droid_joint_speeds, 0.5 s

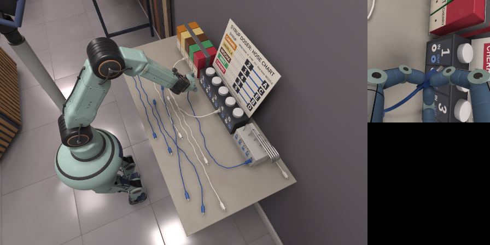R joints -1 28 109 -96 -28 124, 594 127 175, 50 47 -72, 86 -39 34, 12, tips 0 -15 133, 9 5 129, -14 8 133. Torso joints 318. Base. Camera 246 -564 1086, 20 45 -87, 91 -40 -1

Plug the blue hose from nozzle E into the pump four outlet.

[0.09, -0.12, 0.21, 0.63, 0.19, -0.03, 1.00, 0.000, 0.000, 0.000, 0.000, 0.000, 0.002, 0.000, 0.000, 0.000, 0.000, 0.000, 0.000, 0.000]
